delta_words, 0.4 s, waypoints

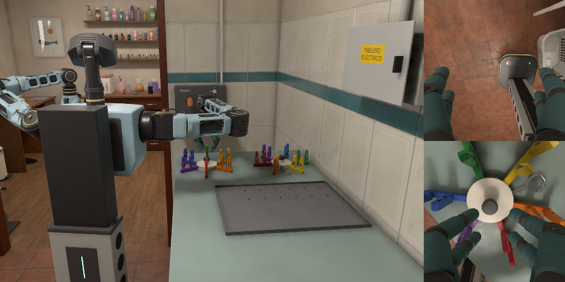R -24 476 1513, 1 100 0, 93 -1 -36, 38, tips 18 -27 131, 19 27 131, -19 27 131, -19 -27 131. L -652 356 1528, 0 100 0, 100 0 -10, 112, tips 19 66 131, 19 -66 131, -19 -66 131, -19 66 131. Base. Camera 582, 0 28 96, 100 1 0

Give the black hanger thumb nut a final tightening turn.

R left 10 down 3 near 8 ccw 8 open 1t500500500i500500500m500500500r500500500 L right 0 tipaway 0 B500500500
